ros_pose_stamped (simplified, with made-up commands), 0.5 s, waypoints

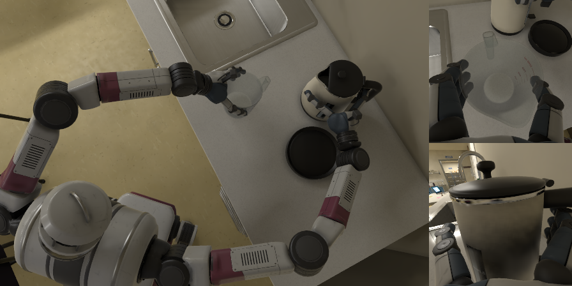R 772 -541 135, 91 42 -2, 42 -91 0, 126, tips 0 -91 135, 23 88 137, 0 89 137, -23 88 137. L 669 -255 125, 31 -65 -70, -90 -44 0, 110, tips 0 65 146, 23 -64 148, 0 -62 147, -23 -59 147. Camera 288 -296 1135, 20 6 -98, 31 -95 0
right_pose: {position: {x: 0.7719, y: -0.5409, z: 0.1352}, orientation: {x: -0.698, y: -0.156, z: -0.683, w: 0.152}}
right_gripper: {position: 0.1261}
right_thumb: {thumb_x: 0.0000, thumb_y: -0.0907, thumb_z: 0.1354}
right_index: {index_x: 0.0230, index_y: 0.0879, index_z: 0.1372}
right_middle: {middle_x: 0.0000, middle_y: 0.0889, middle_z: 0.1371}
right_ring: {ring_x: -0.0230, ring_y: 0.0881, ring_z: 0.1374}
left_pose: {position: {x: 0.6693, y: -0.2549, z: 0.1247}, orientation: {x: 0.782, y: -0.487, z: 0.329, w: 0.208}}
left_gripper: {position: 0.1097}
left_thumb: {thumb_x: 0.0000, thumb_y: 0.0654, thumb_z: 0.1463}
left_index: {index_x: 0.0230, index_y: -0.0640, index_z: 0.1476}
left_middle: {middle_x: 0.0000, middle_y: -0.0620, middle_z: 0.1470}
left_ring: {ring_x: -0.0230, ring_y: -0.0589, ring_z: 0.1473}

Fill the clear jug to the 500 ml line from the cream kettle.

right_pose: {position: {x: 0.7721, y: -0.5406, z: 0.1340}, orientation: {x: -0.698, y: -0.155, z: -0.682, w: 0.152}}
right_thumb: {thumb_x: 0.0000, thumb_y: -0.0792, thumb_z: 0.1428}
right_index: {index_x: 0.0230, index_y: 0.0809, index_z: 0.1434}
right_middle: {middle_x: 0.0000, middle_y: 0.0783, middle_z: 0.1441}
right_ring: {ring_x: -0.0230, ring_y: 0.0810, ring_z: 0.1427}
left_pose: {position: {x: 0.6692, y: -0.2570, z: 0.1150}, orientation: {x: 0.781, y: -0.487, z: 0.330, w: 0.208}}
left_gripper: {position: 0.1102}
left_thumb: {thumb_x: 0.0000, thumb_y: 0.0673, thumb_z: 0.1459}
left_index: {index_x: 0.0230, index_y: -0.0657, index_z: 0.1472}
left_middle: {middle_x: 0.0000, middle_y: -0.0631, middle_z: 0.1466}
left_ring: {ring_x: -0.0230, ring_y: -0.0608, ring_z: 0.1473}
